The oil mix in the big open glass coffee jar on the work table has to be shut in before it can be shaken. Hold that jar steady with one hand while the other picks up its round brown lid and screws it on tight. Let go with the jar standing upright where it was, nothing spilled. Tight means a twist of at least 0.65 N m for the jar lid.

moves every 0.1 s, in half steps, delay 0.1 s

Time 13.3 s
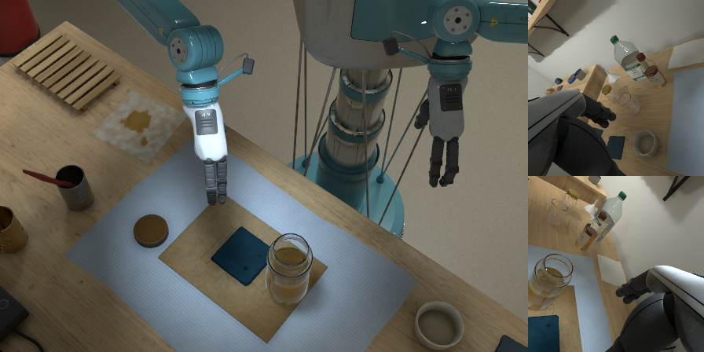C557 R480723398500600500512500401096t515488623i521606624m504606625e434669481 L570706397500600500488500599096t515512623i521394624m504394625e640656426

hold
R496502500500494500500 L497504497500500504500
R487506501500486500500 L490510492500500513500
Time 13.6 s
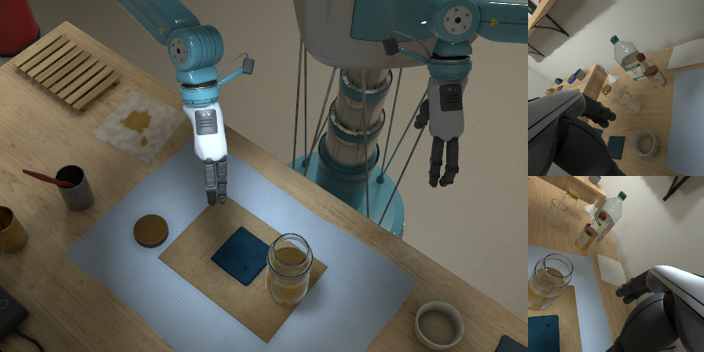C557 R480723398500600500512500401096t515488623i521606624m504606625e434669481 L570706397500600500488500599096t515512623i521394624m504394625e640656426

R477512504500478500500 L481518487498502523500
R469516508500470500500 L476524483495502530500
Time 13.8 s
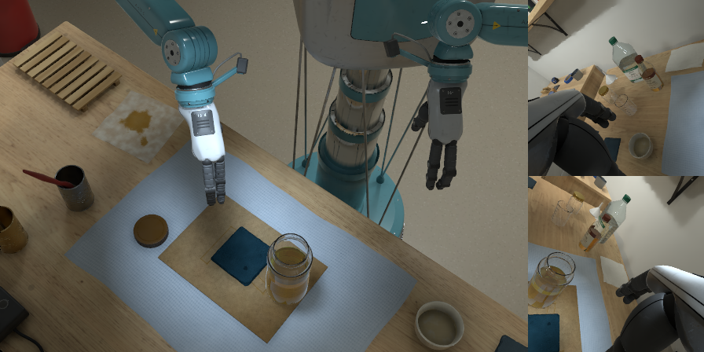C557 R478724399500600500518500402096t515488623i521606624m504606625e433668482 L568707396494600500489499599096t515512623i521394624m504394625e641658426

R465518508500464500500 L473526480496502535500
R462518505500462500500 L472528479498502535500
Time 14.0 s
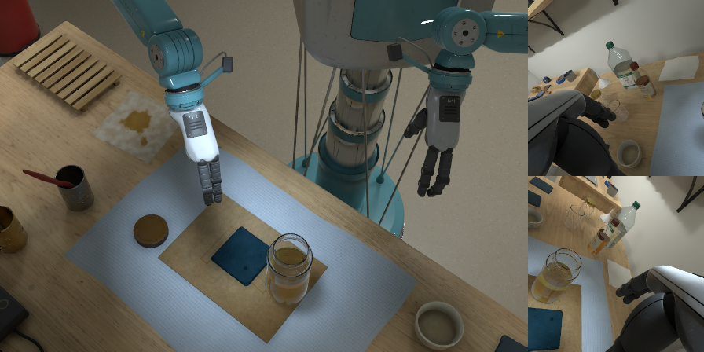C557 R475726400500600500530500405096t515488623i521606624m504606625e433666484 L565710394482598499490499599096t515512623i521394624m504394625e643661428

R462518505500464500500 L472530477498500535500
R462520505500464500500 L472530477495500537500e518540521
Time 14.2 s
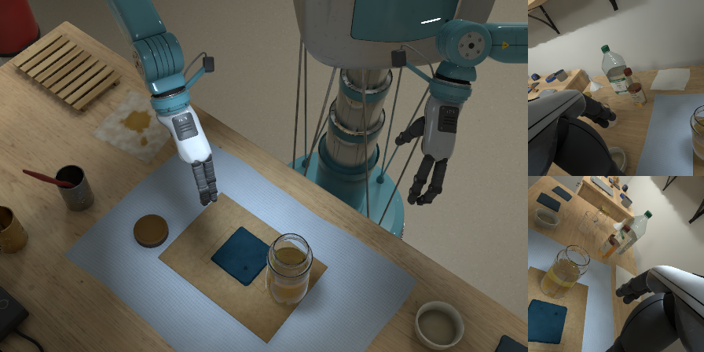C557 R471728400500600500543500410096t515488623i521606624m504606625e432663485 L561713392470595499490498600096t515512623i521394624m504394625e646666429

R463520508500462500500 L472530479495502537500
R464518506499462502500 L472530479495502537500
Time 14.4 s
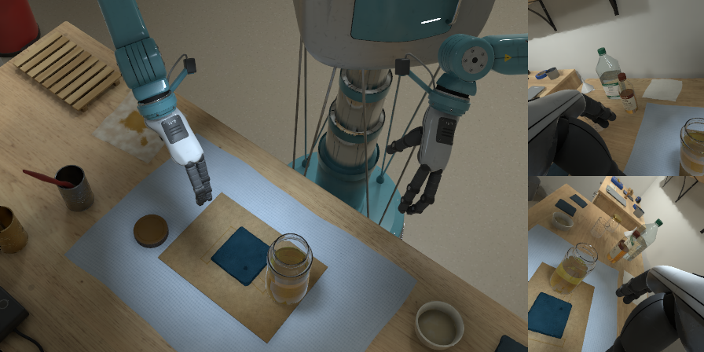C557 R467730401500600500554500416096t515488623i521606624m504606625e431661485 L558716389458591497491499600096t515512623i521394624m504394625e647670432

R464518506500462500500 L472530479495502537500
R464518506500462500500 L472532479495502537500
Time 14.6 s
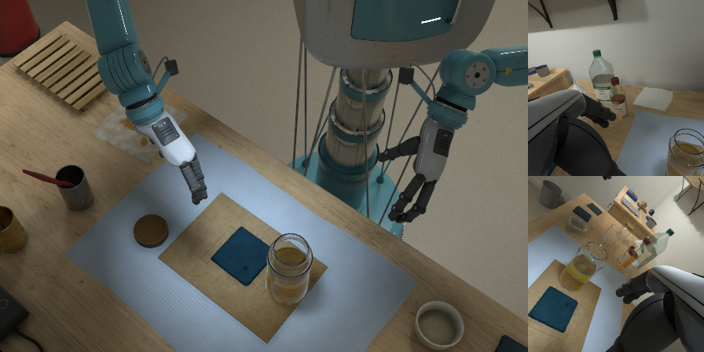C557 R463732402500600500565500424096t515488623i521606624m504606625e431661484 L554719387446584497492499600096t515512623i521394624m504394625e648675434

R463518508500462500500e501500481 L472532479497502537500
R465518508499464502500 L469532480497500537500
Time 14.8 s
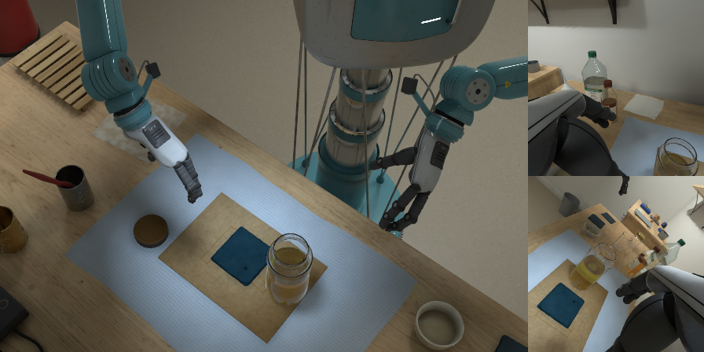C557 R459734402500600500575500434096t515488623i521606624m504606625e432661483 L551722385436577496493499600096t515512623i521394624m504394625e648680437

R464518506499464502500 L469532480495500537500
R464518506500462500500 L469532480496502535500
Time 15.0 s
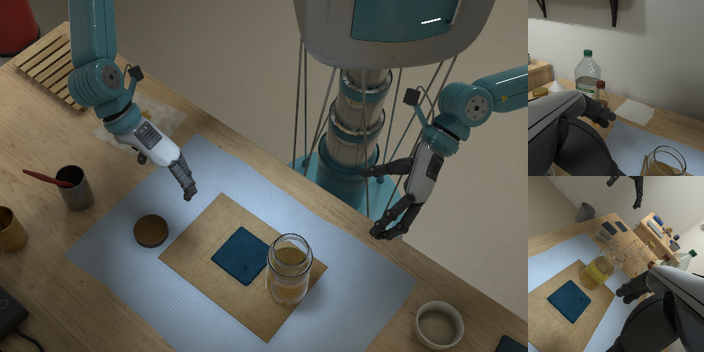C557 R456736403500600500583500445096t515488623i521606624m504606625e432661480 L547725383426567496493499600096t515512623i521394624m504394625e647685440

R464518506500462500500 L470532478496502535500
R463520508500462500500 L469534480497500537500
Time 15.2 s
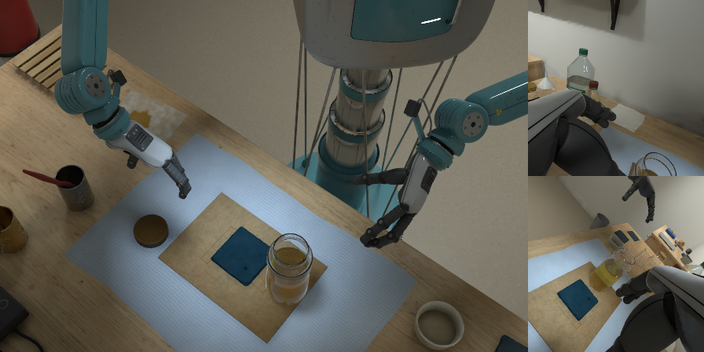C557 R452738404500600500590500457096t515488623i521606624m504606625e432663478 L544728380418558496495499600096t515512623i521394624m504394625e645690443

R463520508501464503500 L469536480497500537500
R464520506501464503500 L469536480496500535500
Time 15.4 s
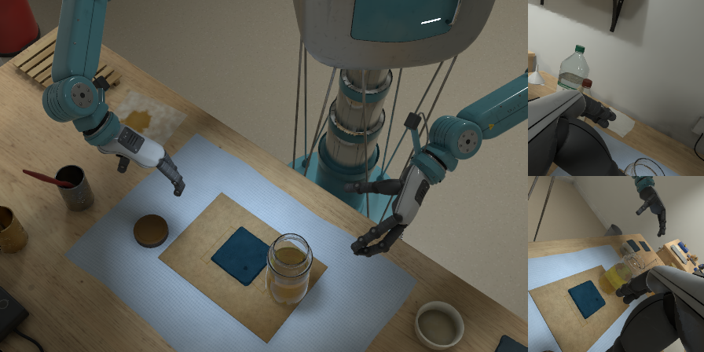C557 R448740405501600500595499470096t515488623i521606624m504606625e434667475 L540731378411546496495499600096t515512623i521394624m504394625e640696446

R471516504500468500500 L473530486496500528500
R480512503500478500500 L479524492499500521500
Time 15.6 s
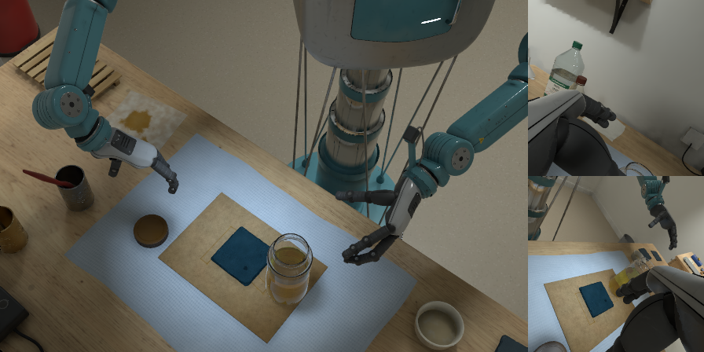C557 R444742405500600500598500482096t515488623i521606624m504606625e435670471 L537734376406535496496500600096t515512623i521394624m504394625e634700449

R488506504501488503500 L489514496500500513500
hold
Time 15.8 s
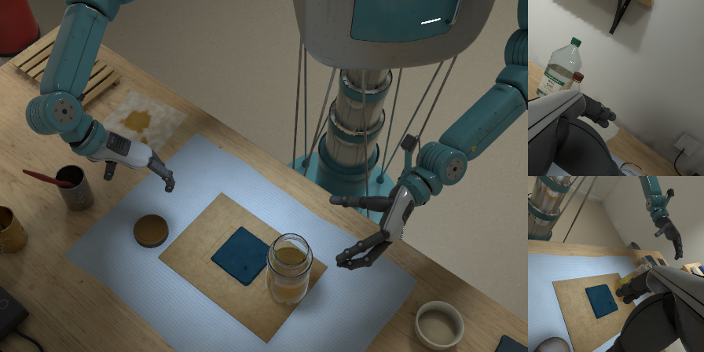C557 R442743406500600500599499489096t515488623i521606624m504606625e437673469 L535736376404529496496500600096t515512623i521394624m504394625e628702450

R500500500500498500500
hold
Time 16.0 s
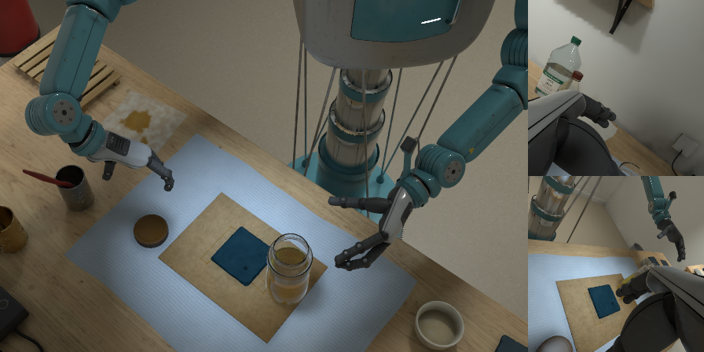C557 R442743406500600500600500490096t515488623i521606624m504606625e437673468 L534736376404527496496500600096t515512623i521394624m504394625e627702451

hold
hold
R500504500 L500506500
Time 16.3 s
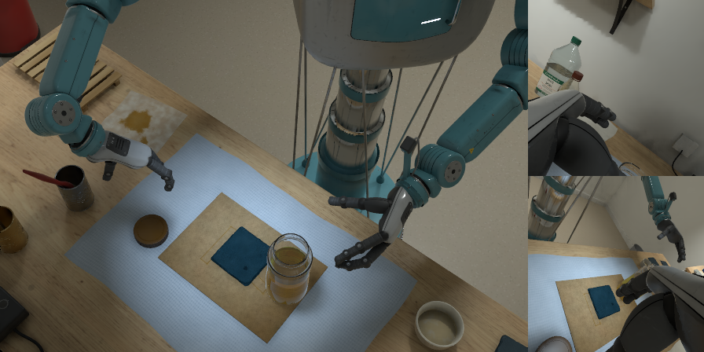C557 R442743406500600500600500491096t515488623i521606624m504606625e437673468 L534736376404527496496500600096t515512623i521394624m504394625e627702451

R500514500e504522501 L500516500e500516500
R500530500e505546504 L500530500e503534499
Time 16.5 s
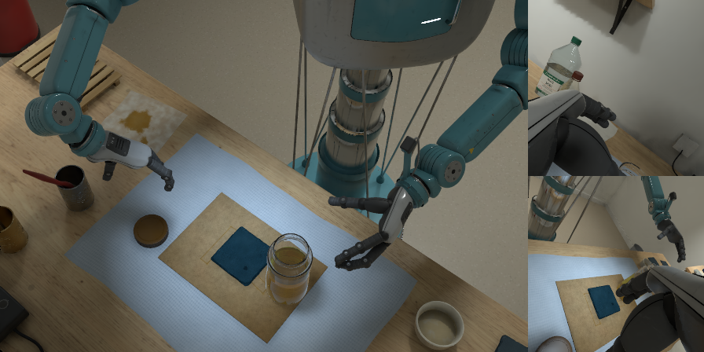C557 R442743406500600500600500491096t515488623i521606624m504606625e438673468 L535737376404528496496500600096t515512623i521394624m504394625e626702451

R500546500e508560503 L500546500e503544497
R499554497e509564499 L500554500e497544497
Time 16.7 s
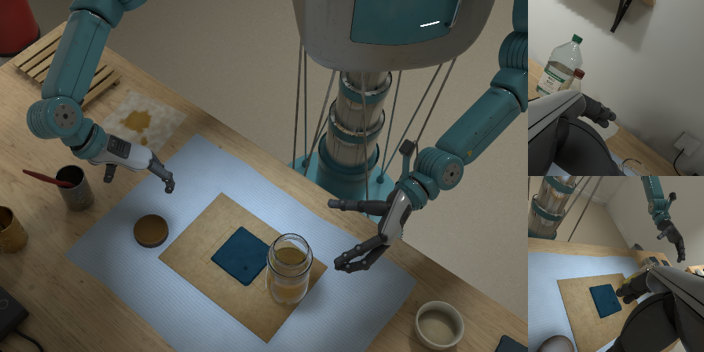C557 R442746406500600500600500491096t515488623i521606624m504606625e438678468 L534740376404528496496500600096t515512623i521394624m504394625e627706451

R498550499e507558498 L500550500e499544497
R500542500e504552501 L498542499e503544497
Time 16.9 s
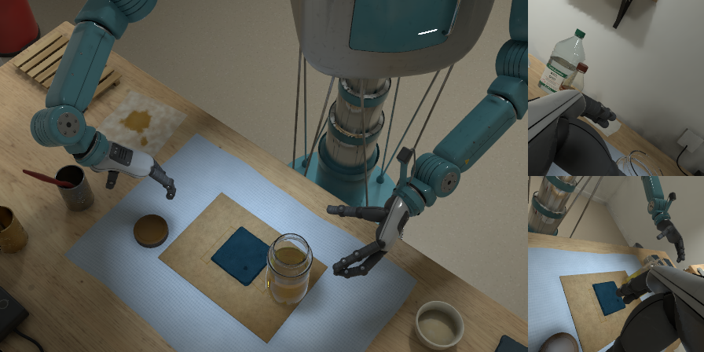C557 R442752406500600500600500491096t515488623i521606624m504606625e439685468 L535746376404528496496500600096t515512623i521394624m504394625e626710451

R502542501e504550501 L500542500e503546497
R502542501e504550501 L500542500e503546497
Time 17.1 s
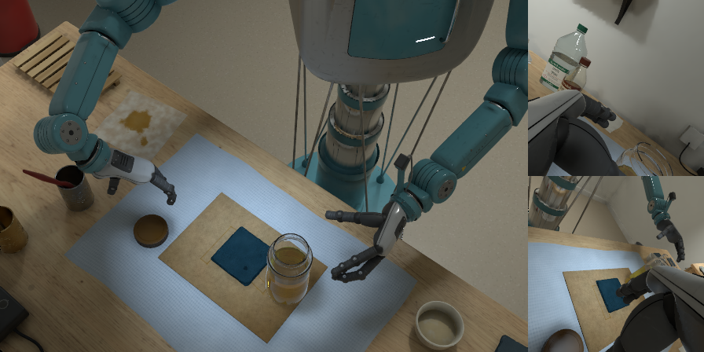C557 R442757406500600500600500491096t515488623i521606624m504606625e440690468 L534751376404528496496500600096t515512623i521394624m504394625e627715450

R500540500e502548501 L501540498e505546498
R498542499e503550499 L501542498e505546498
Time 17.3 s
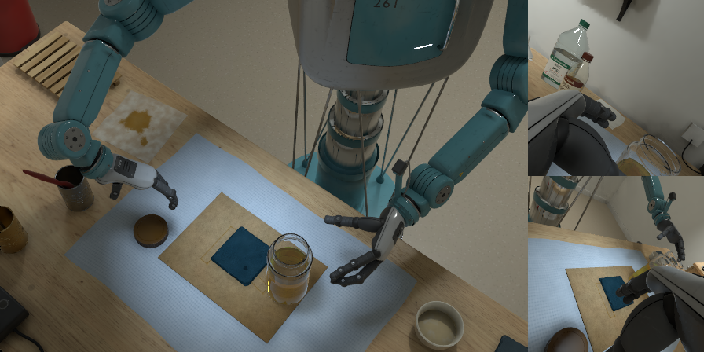C557 R442761406500600500600500491096t515488623i521606624m504606625e440696468 L534755376404528496496500600096t515512623i521394624m504394625e627720450

R500544500e504552500 L500542500e504548500
R500542500e504552501 L500542500e504548500
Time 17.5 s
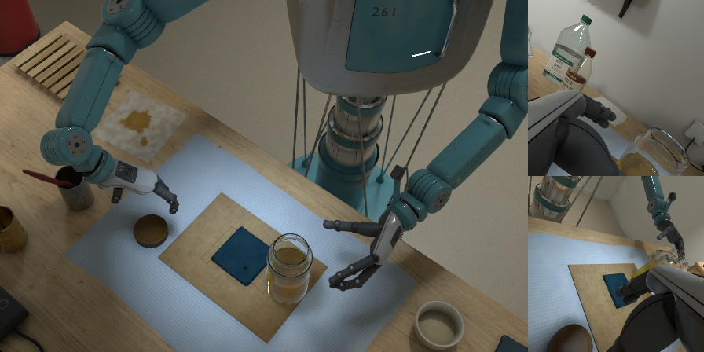C557 R442766406500600500600500491096t515488623i521606624m504606625e440701468 L534760375404528496496500600096t515512623i521394624m504394625e627725450

R500534500e503550503 L500534500e508550501
R500520500e500540504 L500520500e510542502
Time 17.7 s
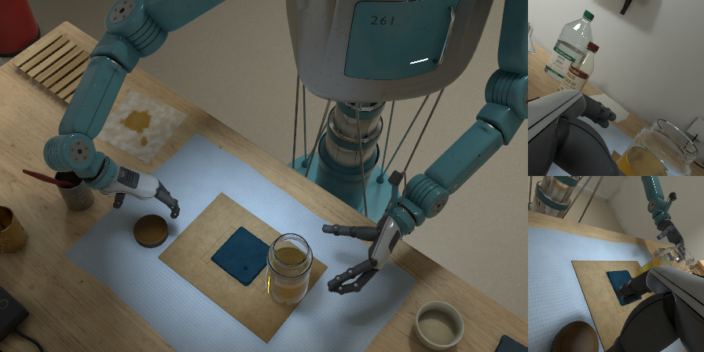C557 R442770406500600500600500491096t515488623i521606624m504606625e441707468 L534764375404528496496500600096t515512623i521394624m504394625e628730450

Re501522503
R500500500
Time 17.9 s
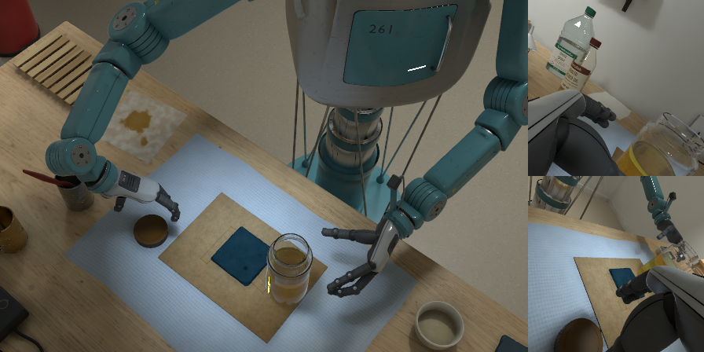C557 R442773406500600500600500491096t515488623i521606624m504606625e441711469 L534767375404528496496500600096t515512623i521394624m504394625e629735450

hold
hold
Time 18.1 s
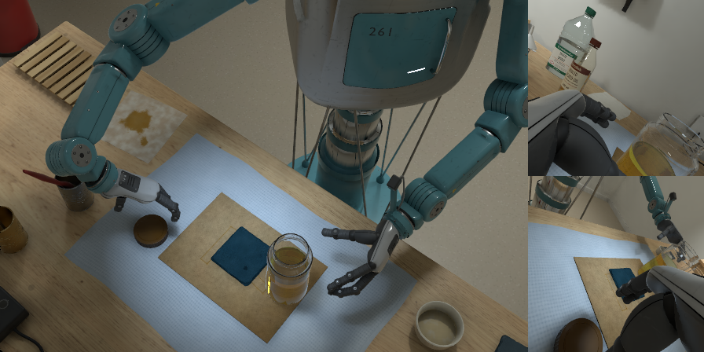C557 R442772406500600500600500491096t515488623i521606624m504606625e441712469 L534766375404528496496500600096t515512623i521394624m504394625e629736450

hold
R501518498t500504501i500496501m500496500 L484506498t500499500i500501500
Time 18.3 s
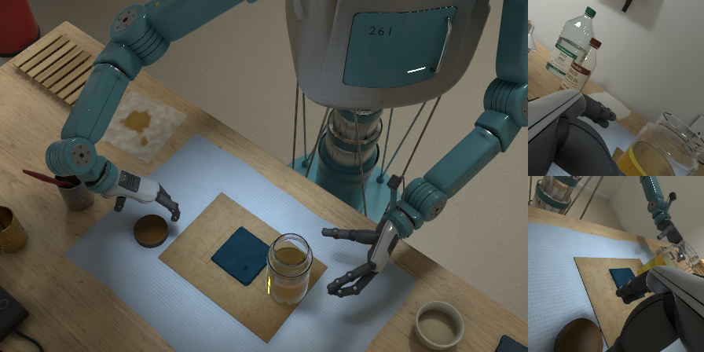C557 R442773406500600500600500491096t515488623i521606624m504606625e441712469 L534766375404528496496500600096t515512623i521394624m504394625e629735450

R499536497m500495500 L465512496t500494501i500504501m500502500
R499550497i500495501m500495500 L449516494t500499500i500501500
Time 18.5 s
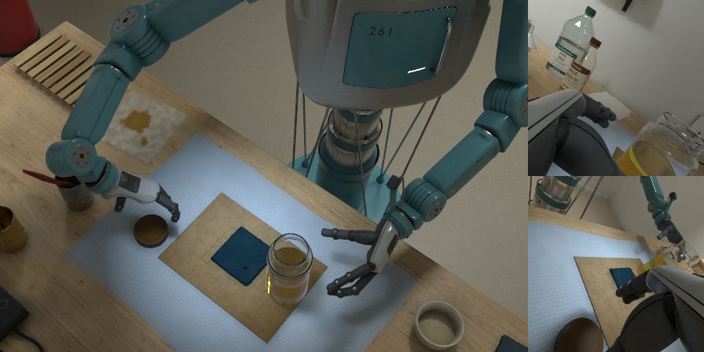C557 R442774406500600500600500491096t515489623i521605625m504606625e441712468 L533767375404528496496500600096t515512623i521395624m504394625e628735450

R499556497t500503500m500499500 L443518494
R501560498t500508502i500495501m500498500 L440518495t500502500i500499500
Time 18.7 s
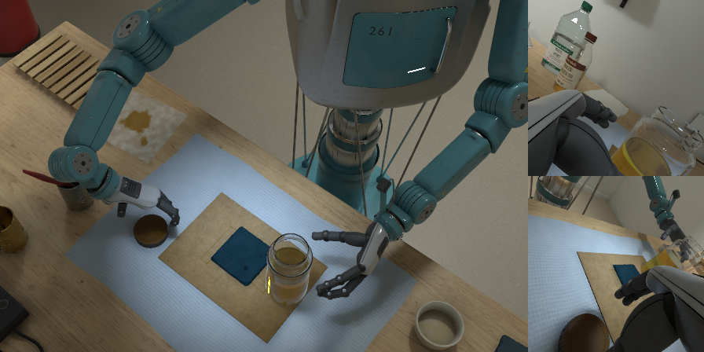C557 R442779406500600500600500491095t515492624i521601625m504602625e443715466 L528768375404527496496500600096t515508624i521397625m504395625e622735449

R500556500t500503500i500498500m500498500 L444516496
R500544500t500506501i500497500 L456512499
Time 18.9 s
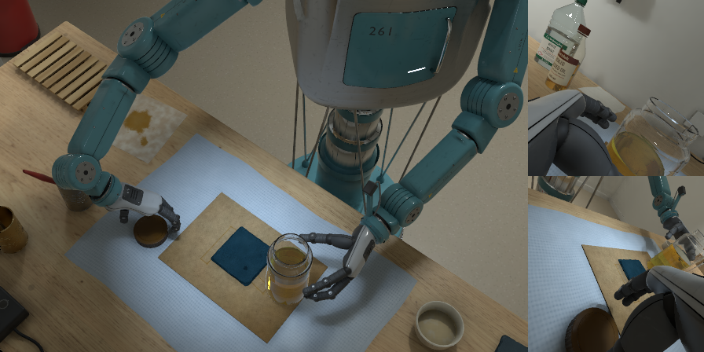C557 R442785405501600500600499491091t515494624i521599626m504601625e445717464 L522770374404527496496500600096t515510623i521396624m504396625e614733448

R500528500t500511501i500494501m500496500 L471508498
R500512500t500498499i500501499m500499500 L487504500
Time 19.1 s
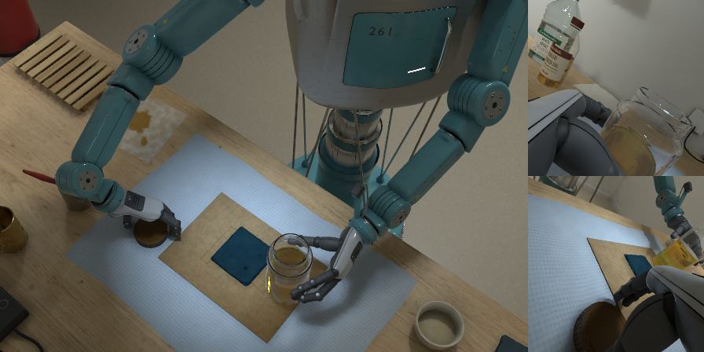C557 R442790405501600500600499491086t515497625i521597626m504600625e447719462 L517772374404527496496500600096t515510624i521396625m504396625e607731447

Rt500495499i500503499
L500502500
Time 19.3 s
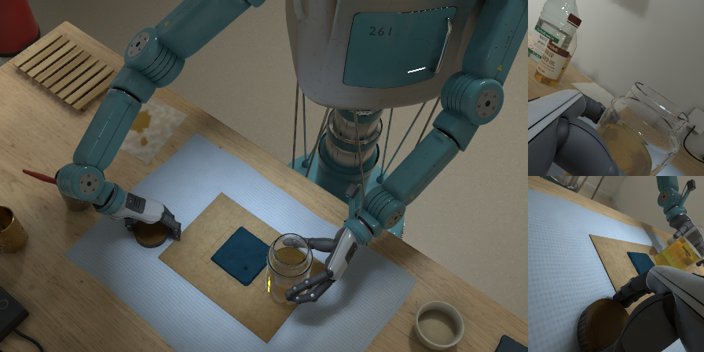C557 R442792405500600500600500491078t515503626i521594626m504598625e448719461 L515772374404527496496500600096t515510624i521396625m504396625e605730447

Ri500502500
hold
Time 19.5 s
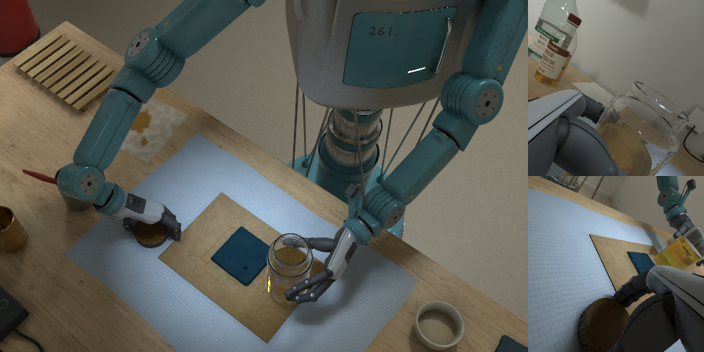C557 R442792405500600500600500491087t515496625i521598625m504599625e448719461 L515772374404528496496500600096t515510624i521396625m504396625e605730447

Rt500503500i500496500m500497500 Lt500497501i500503501m500503500
Rt500508500i500490500m500492500 Lt500495501i500505501m500505500
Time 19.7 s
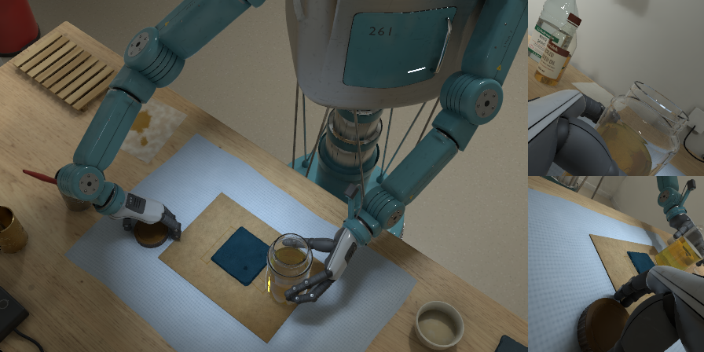C557 R442792405500600500600500491088t515495624i521599625m504599625e448719461 L515772374404528496496500600096t515510624i521396625m504396625e604729447

Rt500504500i500498500m500499500 Lm500505500
Rt500511501i500494501m500496500 Lt500496500i500504500m500505500
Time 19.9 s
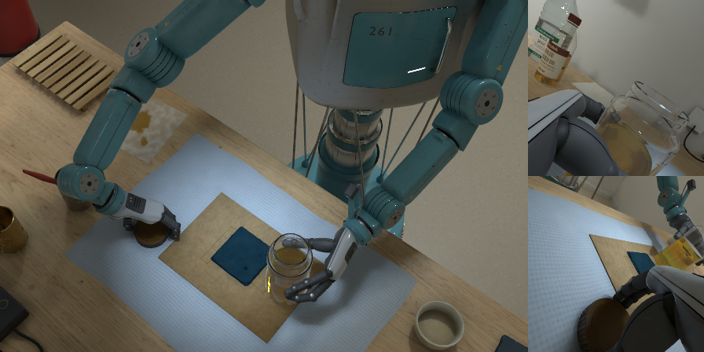C557 R442792405500600500600500491078t515500625i521592625m504594625e448719461 L515772374404528496496500600092t516507625i521400626m504399625e604729447

Rt500501500i500498500 Lt500496499i500503499m500505500
Rt500503500i500496500m500495500 Li500503500m500505500
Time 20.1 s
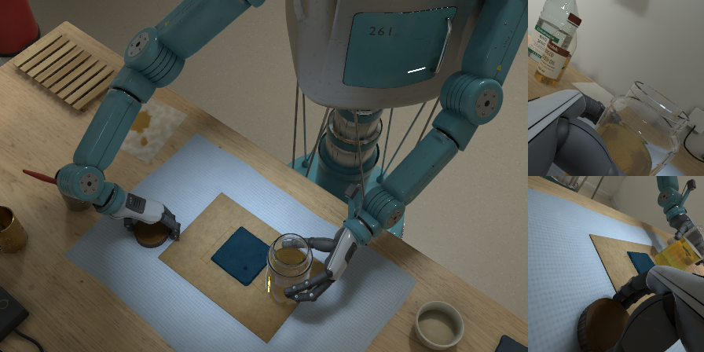C557 R442792405500600500600500491074t515504625i521591626m504594625e448719461 L515772374404528496496500600087t516504625i521402626m504402625e604729447

Rt500496499i500503499m500495500 Lt499496500i500504500m500505500
Rt500501500i500499500m500499500 Lt499499500i500505500m500505500
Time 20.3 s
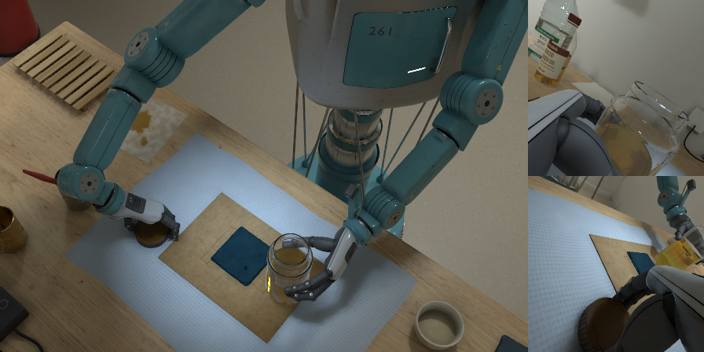C557 R442792405500600500600500491072t515504625i521590626m504591625e448719461 L515772374404528496496500600083t516502624i521404625m504404625e604729447

Rt501517500i500488500m500494500 Lt500497501i500499500m500501500
Rt502533497i499477499m500490499 Lt500481501i500508501m500505500
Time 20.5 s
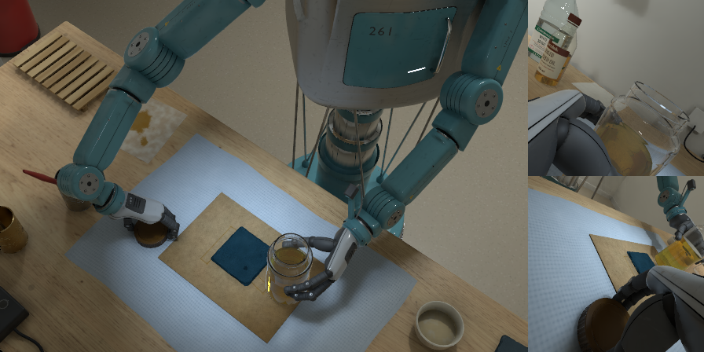C557 R442792405500600500600500491072t515503625i521590625m504590625e448719461 L515772374404528496496500600082t515503624i521405625m504406625e604729447

Rt502537494i499476498m500487498 Lt501466499i500518501m500509500
Rt501531495i499479498m500490498 Lt502456495i499527500m500515499
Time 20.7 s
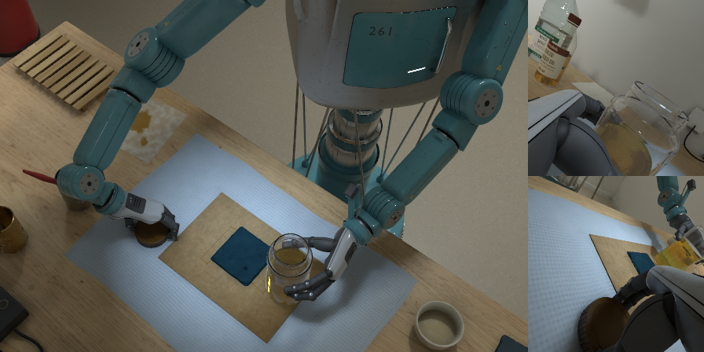C557 R442792405500600500600500491066t516507625i521588626m504588625e448719461 L515772374404528496496500600080t515500624i521405626m504405625e604729447

R500498500t501527497i500480499m500490499 Li499527500
R501478498500496500500t501522498i500483499m501492499 Lt502458494m500516499
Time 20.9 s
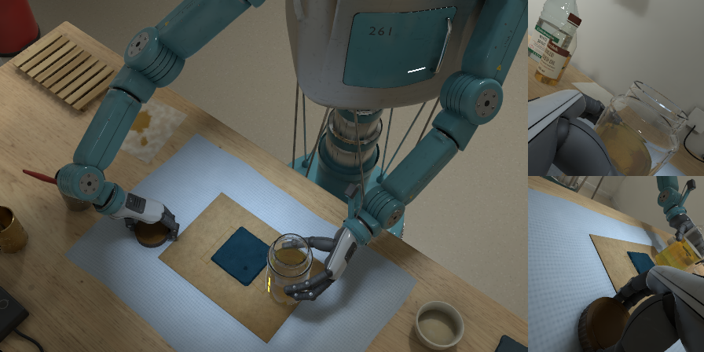C557 R442792405500600500600500491066t515507625i521588626m504588625e448719461 L515772374404528496496500600078t516499625i521405626m504405625e604730447

R503456499500490500500t501518499i500487500m501494500 Li499528499
R508436496500480500500t501514499i499489500m500495500
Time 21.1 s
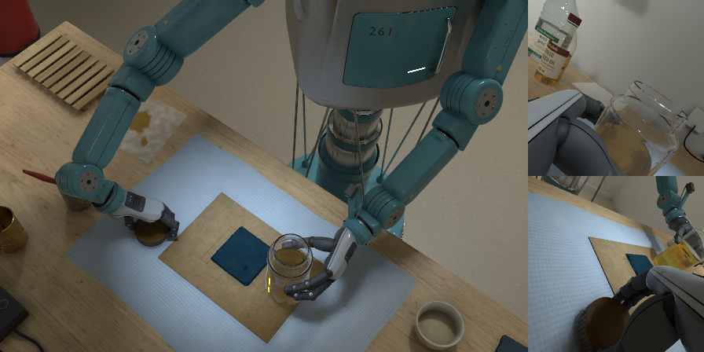C557 R442789405500600500600500493066t515507625i521588626m504588625e447719462 L515772374404528496496500600078t516498625i521405626m504405625e604730447

R513424494502468501500t500512500i499491500
R519420490502462501500t500511500
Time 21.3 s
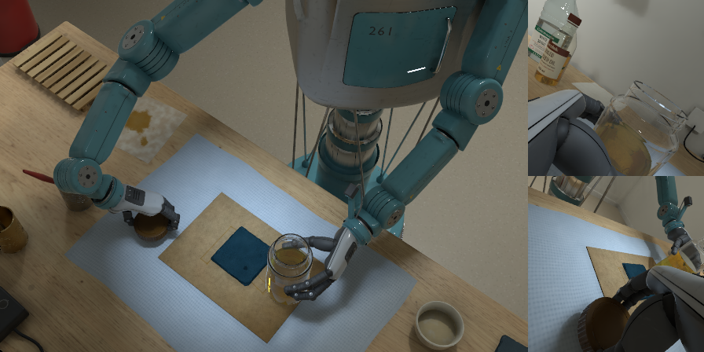C557 R443782405500600500600500501067t515506625i521588626m504588625e445716463 L515772374404528496496500600078t516498624i521405626m504405625e604730447

R526422488500462500500i500492500m500496500
R533424486500464500500t501514500i500491500e490472479
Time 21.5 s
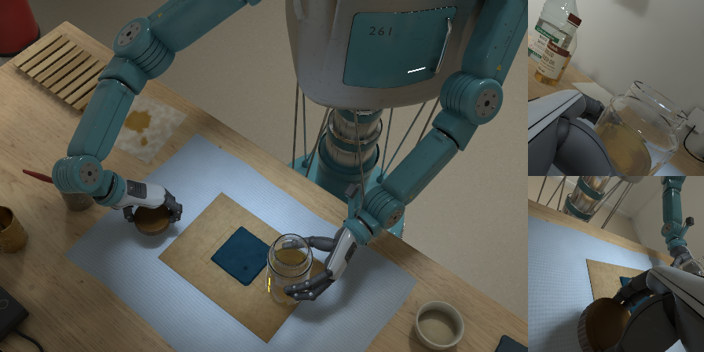C557 R445773404499600500599501516067t515506625i521588626m504588625e444713461 L515772374404528496496500600078t516499624i521406626m504405625e604730447

R540428483500462500500t501516499i500490499m501495499e489464471
R548434479501462498500t501517499e492462463
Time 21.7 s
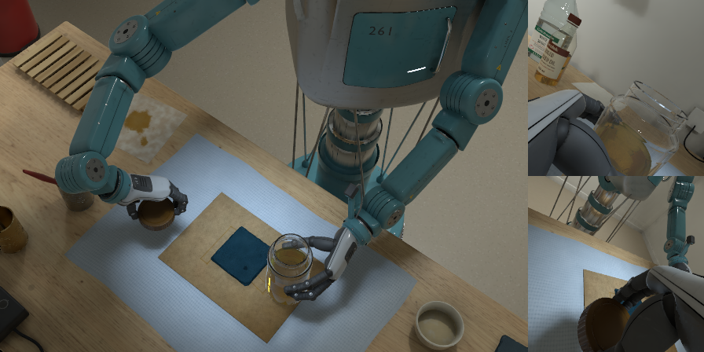C557 R449765402499600500596501529067t515506625i521588626m504588626e443710459 L515772374404528496496500600078t515498624i521405626m504405625e604729447

R553440479501462498500i499489500e500468460
R556444476501464498500t501515499i499490500e508476454
